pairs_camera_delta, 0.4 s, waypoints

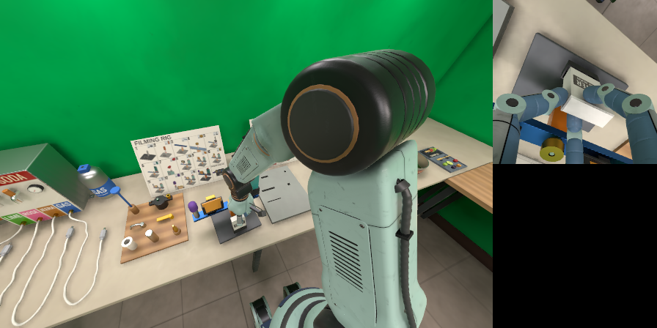R -20 208 658, 1 70 71, -91 30 -29, 20, tips 0 -17 145, 16 9 146, -16 9 146. Base. Head -19 46. Camera 1520, 0 -70 -72

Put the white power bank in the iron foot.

position x=+1 y=+5 z=+11 rotation rx=-0.3 ry=-2.4 rz=+1.0 grip=-15 thumb thumb_x=+0 thumb_y=+12 thumb_z=-6 index index_x=-19 index_y=-9 index_z=-11 middle middle_x=+20 middle_y=-9 middle_z=-11 | base forward=+0 left=+0 turn_left=+0.0
